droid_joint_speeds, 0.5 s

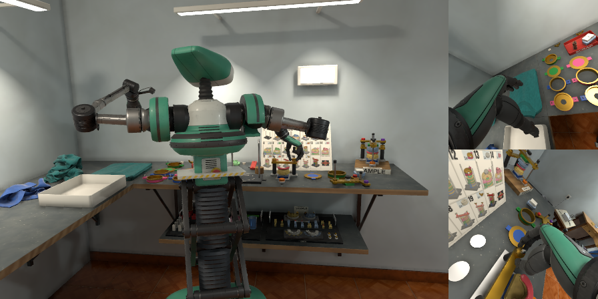R joints -35 72 33 124 43 -111 122, 313 -505 108, 1 1 -100, -25 -97 -1, 22, tips 14 25 124, 23 64 126, 6 61 125, -10 43 56, -22 42 51. L joints 83 94 -48 130 87 -83 37, 398 332 336, 0 1 -100, -100 -1 0, 96, tips 15 12 123, 21 -106 124, 4 -106 125, -13 -107 122, -28 -104 102. Torso joints 264. Base. Camera -1461 140 523, 97 -14 -19, -15 -99 -3

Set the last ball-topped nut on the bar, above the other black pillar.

[-0.57, -0.77, 0.77, 0.27, 0.07, 1.29, -2.33, 0.63, 0.001, -0.006, 0.000, 0.000, 0.016, -0.002, 0.000, 0.022, 0.001, 0.000, -0.006, 0.013, 0.000, -0.005, 0.012, 0.00, -0.01, 0.00, 0.00, -0.01, -0.01, 0.00, 0.00, 0.000, 0.000, 0.000, 0.000, 0.000, 0.000, 0.000, 0.000, 0.000, 0.000, 0.000, 0.000, 0.000, 0.000, 0.000, 0.000, 0.000, 0.000, 0.000]
